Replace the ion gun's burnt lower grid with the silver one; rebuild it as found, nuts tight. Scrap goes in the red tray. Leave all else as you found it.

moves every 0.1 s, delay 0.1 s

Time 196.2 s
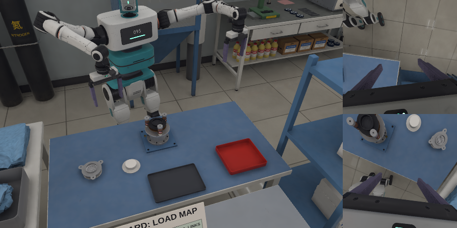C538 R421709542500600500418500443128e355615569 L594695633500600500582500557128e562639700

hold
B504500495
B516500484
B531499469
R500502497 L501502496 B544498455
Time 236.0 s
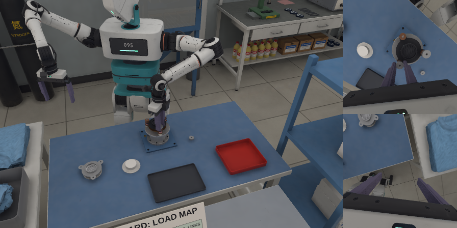C538 R358708542500600500401500512128e327615606 L488729513500600500527500596026e549638549

L500500500500458500500
L500500500500480500500
hold
hold
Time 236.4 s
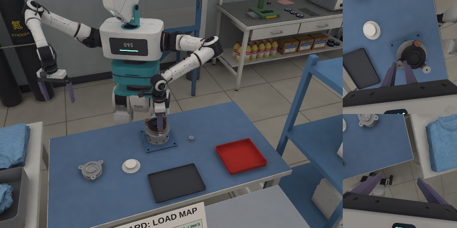C538 R358709542500600500401500512128e327615606 L488729513500600500488500599026e549637549

L500500500500500500510
hold
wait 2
L500500500500504500500
L500500500500523500500e500500500
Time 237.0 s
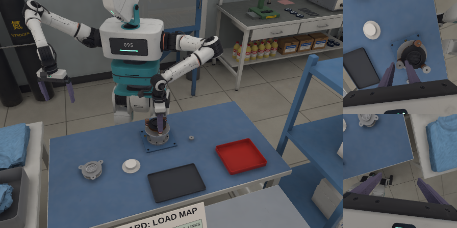C538 R358708542500600500401500512128e327615606 L488729513500600500489500599036e549637549

L500500500500544500500
L500500500500553500500e502504500
L500500500500555500500
L500499500500555500500
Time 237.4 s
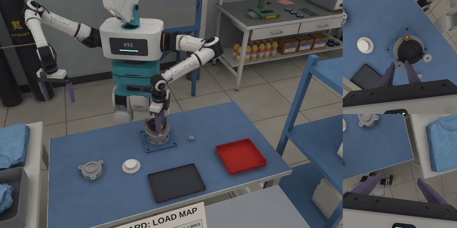C538 R358709542500600500401500512128e327615606 L488729513500600500552500586036e550639549

L500500500500555500500e502504500
L500500500500555500500
L500500500500555500500
L500500500500554500500e501503500
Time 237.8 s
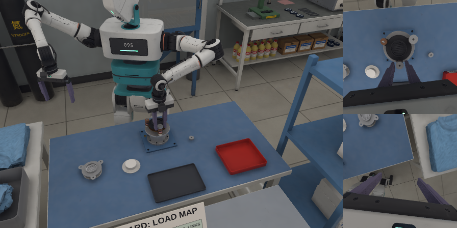C538 R358708542500600500401500512128e327615606 L488729513500600500598500519036e551641549

L500500500500554500500
L500500500500555500500
L500501500500555500500e500503499
L500500500500555500500
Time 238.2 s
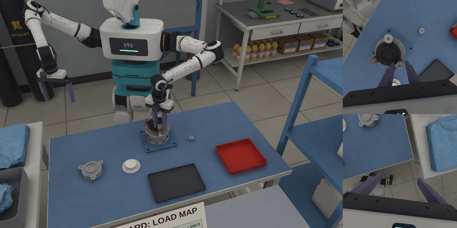C538 R358708542500600500401500512128e327615606 L487729513500600500580501440036e551643549

L500500500499555500500
L500500500499554500500e502502501
L500500500500554500500
L500500500500555499500
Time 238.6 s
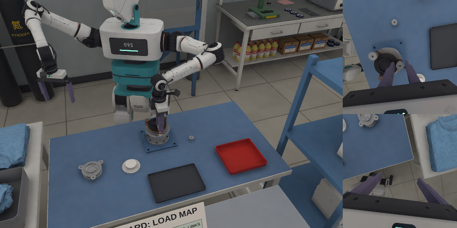C538 R358709542500600500401500512128e327615606 L487729513500600500509500400036e552644549

L500500500500555500500e499502499
L500500500500555500500
L500500499499555500500
L500500500500555500500e501502500
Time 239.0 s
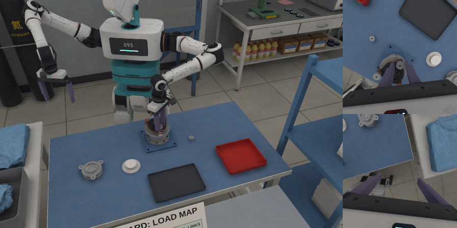C538 R358708542500600500401500512128e327615606 L487729513500600500432500427036e552646549

L500500500500554500500
L500500500500554500500
L500500500500551500500e500501500
L500500500500532500500
